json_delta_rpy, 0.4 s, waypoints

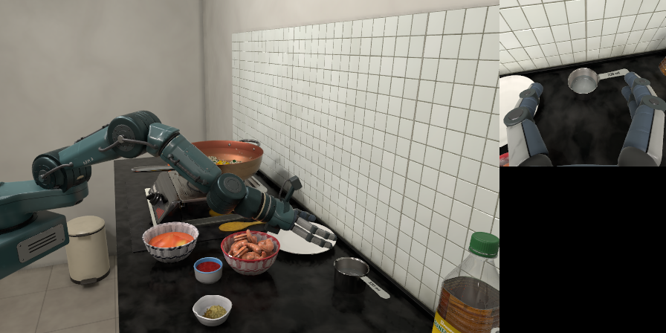R 342 -670 154, 53 -73 -42, -81 -59 0, 97, tips 0 -57 123, 10 55 123, -10 55 123. Camera -405 -855 536, 86 41 -30, 43 -90 0

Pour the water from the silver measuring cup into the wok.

{"arm": {"position": {"x": 0.1, "y": 0.1, "z": -30.0}, "rotation": {"roll": -0.1, "pitch": 0.2, "yaw": 0.5}, "thumb": {"thumb_x": 0.0, "thumb_y": -0.5, "thumb_z": 0.5}, "index": {"index_x": 0.0, "index_y": 0.3, "index_z": -0.1}, "middle": {"middle_x": 0.0, "middle_y": 0.3, "middle_z": -0.1}}}
